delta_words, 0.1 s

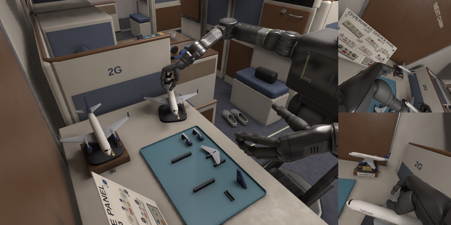R -26 536 910, -23 90 -38, -97 -25 -2, 0, tips 22 30 125, 21 62 125, 6 28 81, -10 40 101, -20 38 54. L 194 327 387, -47 16 86, 80 -34 50, 96, tips 15 12 123, 21 -106 124, 4 -106 125, -13 -107 122, -28 -104 102. Base. Camera 694, -2 60 80, 100 3 0

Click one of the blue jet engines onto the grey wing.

R right 19 down 1 near 26 tipaway 6 ccw 3 open 1t500500500i500500500m500503494r500503506l500500500 L right 0 tipaway 0t500500500 B500500500
